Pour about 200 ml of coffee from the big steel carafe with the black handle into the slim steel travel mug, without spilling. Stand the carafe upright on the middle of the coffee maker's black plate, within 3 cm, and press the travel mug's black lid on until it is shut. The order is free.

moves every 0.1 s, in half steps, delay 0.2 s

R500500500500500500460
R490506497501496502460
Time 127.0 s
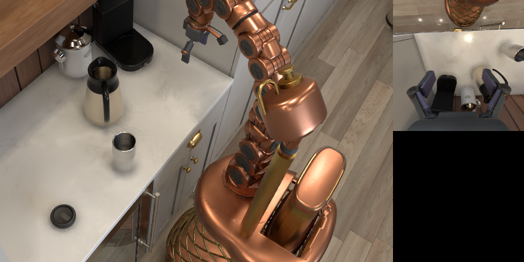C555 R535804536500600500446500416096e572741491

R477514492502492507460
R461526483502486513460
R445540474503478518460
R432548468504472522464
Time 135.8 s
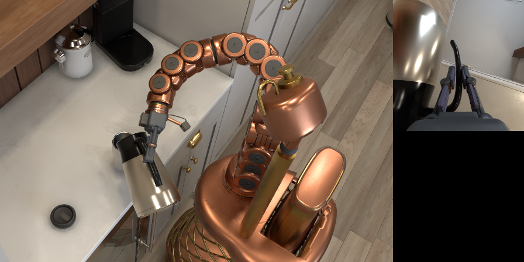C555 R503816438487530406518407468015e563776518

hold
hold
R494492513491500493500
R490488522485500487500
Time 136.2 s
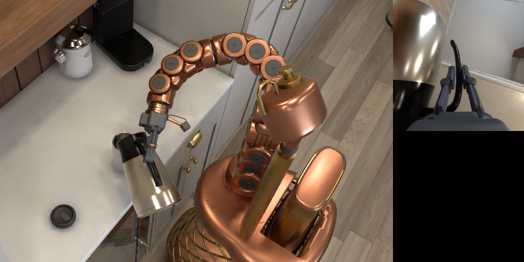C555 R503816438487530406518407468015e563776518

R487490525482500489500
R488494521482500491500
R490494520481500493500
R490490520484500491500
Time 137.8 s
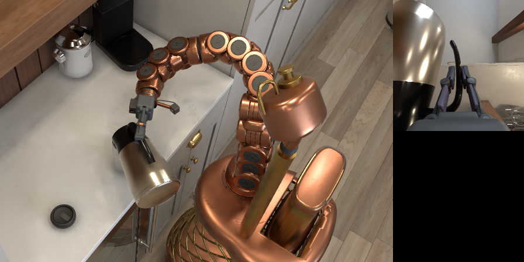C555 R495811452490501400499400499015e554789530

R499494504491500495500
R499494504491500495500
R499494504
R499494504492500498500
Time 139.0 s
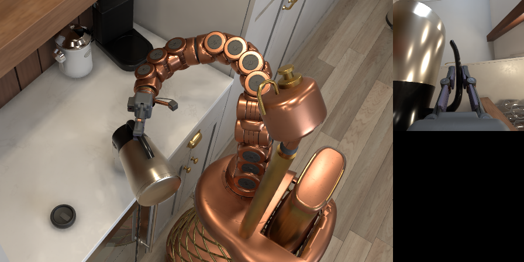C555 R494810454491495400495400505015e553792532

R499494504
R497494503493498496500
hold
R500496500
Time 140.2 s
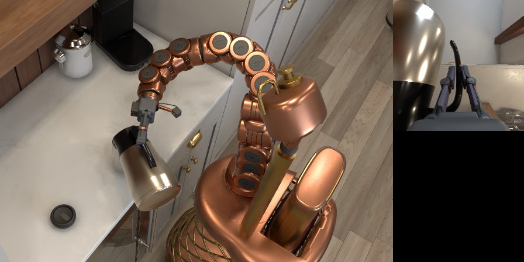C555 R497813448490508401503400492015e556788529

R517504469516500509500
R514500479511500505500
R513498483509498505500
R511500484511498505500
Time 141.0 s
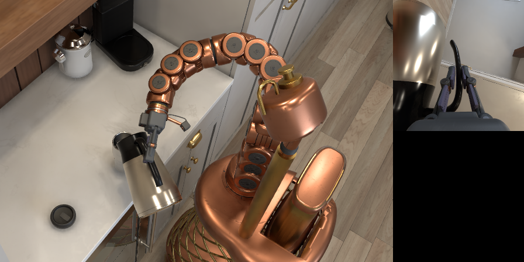C555 R503816437488531406517407468015e563775518

hold
R500496500
hold
hold
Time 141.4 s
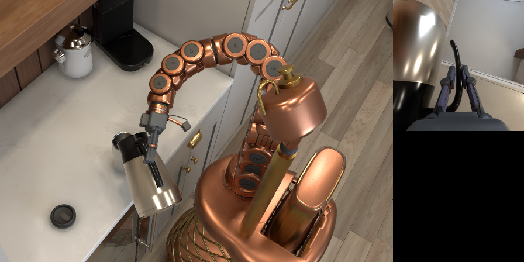C555 R504816437488532406517407466015e563774517

hold
hold
hold
hold
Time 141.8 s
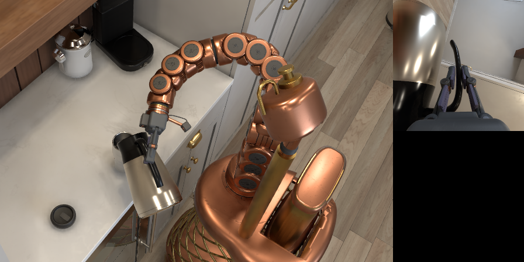C555 R504816437488532406517407466015e563774517

hold
hold
hold
hold
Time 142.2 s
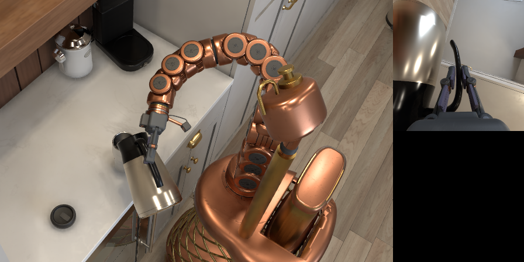C555 R504816437488532406517407467015e563775517

hold
hold
hold
hold
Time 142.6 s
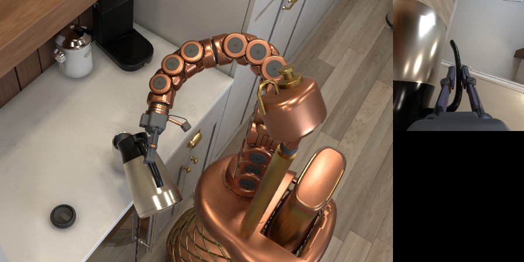C555 R504816437488532406517407467015e563775517

hold
hold
hold
hold
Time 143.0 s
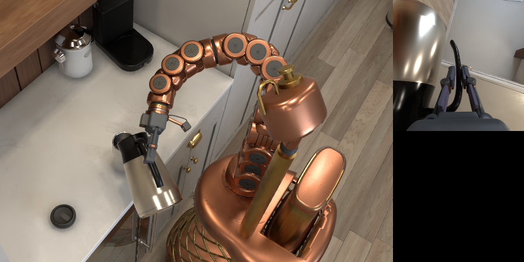C555 R504816437488532406517407466015e563774517

hold
hold
hold
hold
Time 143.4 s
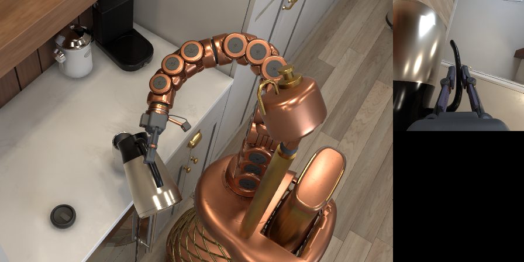C555 R504816437488532406517407466015e563774517

hold
hold
hold
hold
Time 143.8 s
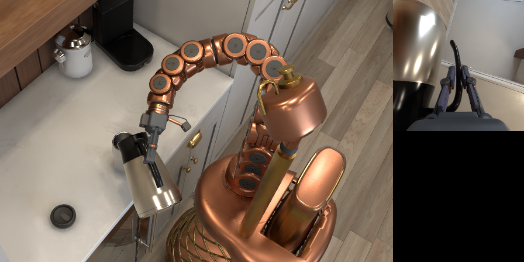C555 R504816437488532406517407466015e563775517

hold
hold
hold
hold
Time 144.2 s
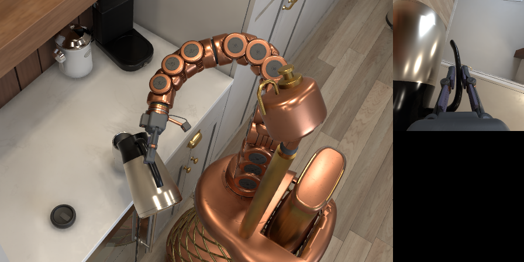C555 R504816437488532406517407467015e563775517

hold
hold
hold
hold
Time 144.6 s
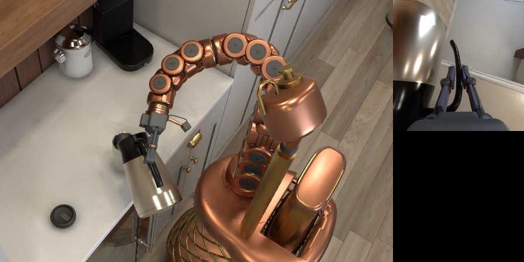C555 R504816437488532406517407466015e563775517

R494496513489500495500
R487494525479500488500
R481494532473500486500
R481492532475500487500
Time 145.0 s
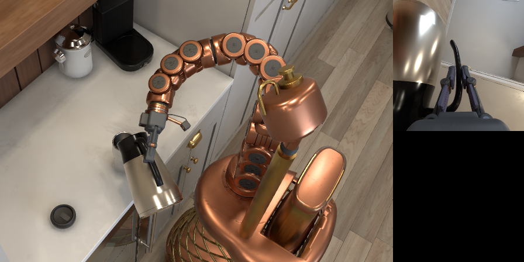C555 R503815439489527404514405471015e562776518

R484492527478502490500
R487490523484502491500
R488490521484500491500
R488490520484500491500
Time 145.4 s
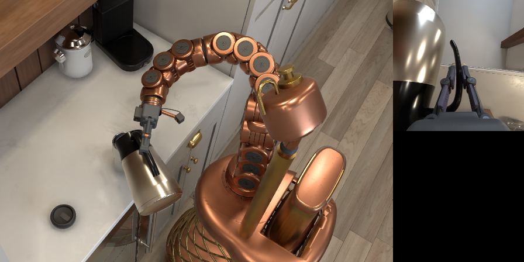C555 R499814445490512401506401487015e557784525

R489488518483502493500
R491484518485500494500
R491484518486500492500
R491486516484500491500
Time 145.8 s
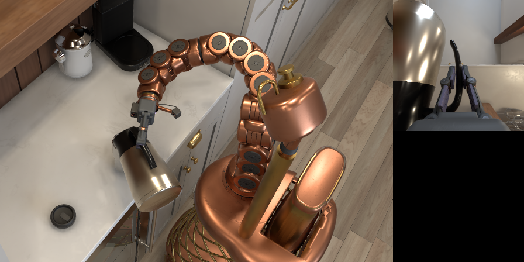C555 R496813449491504400500400496015e555789529

R494488513483500493500
R493490510487500494500
R496492507491502495500
R498494506493502496500
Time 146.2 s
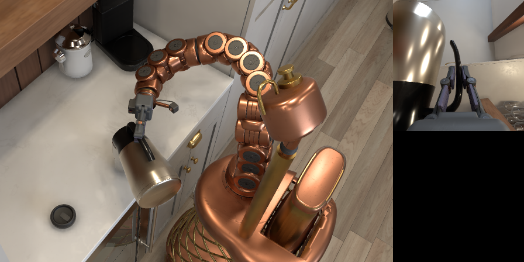C555 R495810453491496400496400505015e553792531

hold
hold
R502498494499500502500
R508502488503500503500
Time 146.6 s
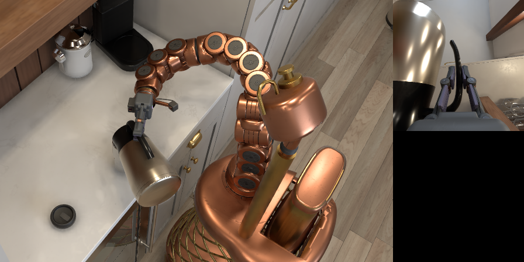C555 R494810454490494401494400506015e553793532

R512508479509500505500
R516512473515498506500
R519514470518498509500
R519514468518500509500
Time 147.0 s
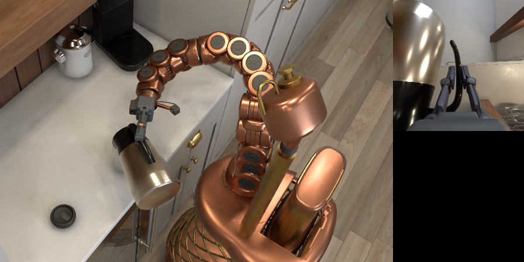C555 R496812451490501400499400499015e555791531

R522508467518500511500
R519504468520500510500
R519502470520498510500
R519500470516498509500
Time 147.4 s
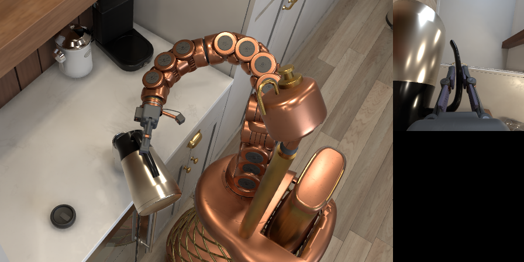C555 R500815443489517402509402482015e558784525

R512500479510500507500
R508498488507500504500
hold
hold
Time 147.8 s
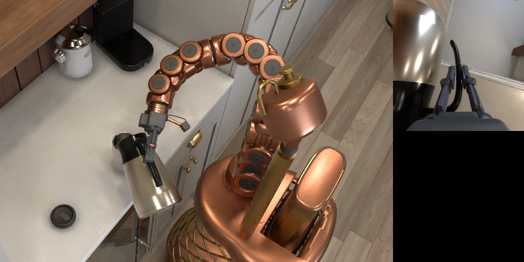C555 R503816437488529405516406469015e562777518

hold
hold
hold
hold
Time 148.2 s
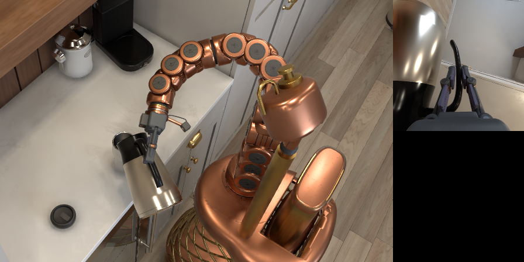C555 R503816437488531406516407468015e563776517

hold
hold
R505496495503500503500
R512496489509502507500
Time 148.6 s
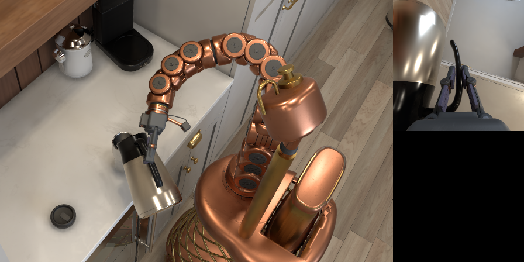C555 R503816437488530405516407468015e563776517

R519496485514502508500
R521496491518502509500e537456458
R527494514520502510500e555454461
R535490539521504512500e574462473
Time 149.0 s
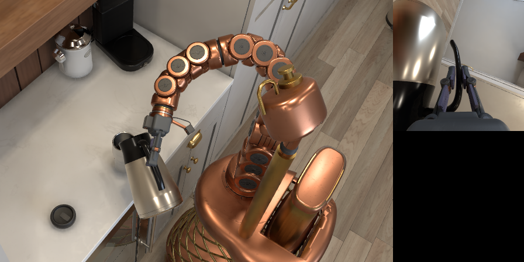C555 R506816435485539409521411459015e567772514

R536486562521506512500e582472484
R536486572520506510500e577480493
R534486578519506507500e573484494
R531486582519506507500e567484492
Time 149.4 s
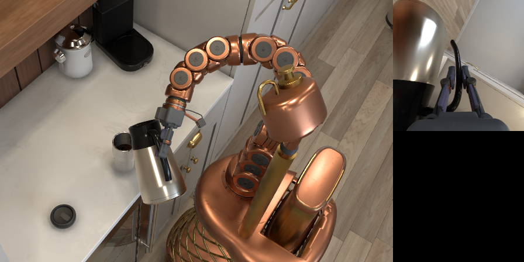C555 R513814444477551417526421444015e581763507

R531488582516506509500e562488493
R530488583518508509500e560490492
R529490581519508507500e554492492
R527492582519508507500e548494493
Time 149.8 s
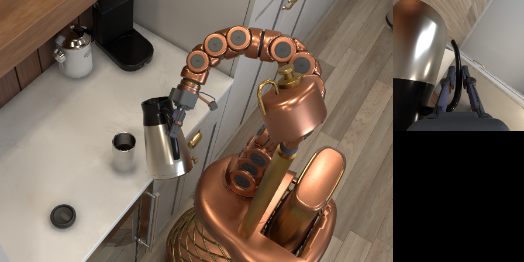C555 R520812461469560426527431433015e596760505

R520494585519508507500e540496497
R517496586521508508500e535498500
R510498588519508507500e527498501
R506502589519510505500e520498504
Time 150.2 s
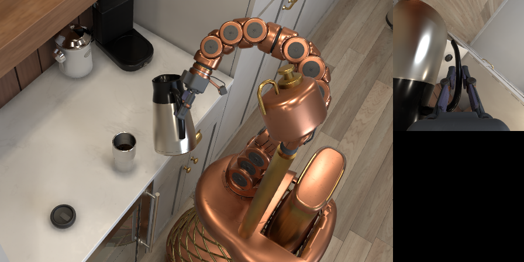C555 R525811479462568438525443422015e605759504

R500506589519512505500e515500506
R495506590519512505500e510500509
R488510592517514505500e501500511
R484514593518514503500e494500513
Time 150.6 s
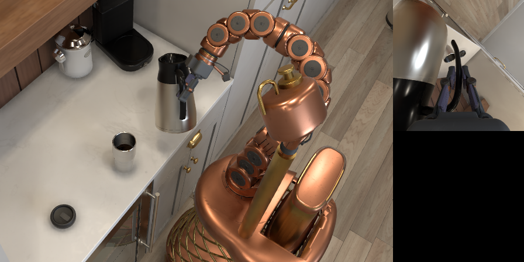C555 R527812497454574450521454414015e609758505

R478518592518514503500e487500517
R474518592518514501500e481498517
R470520591518516501500e476500518
R467520593518516501500
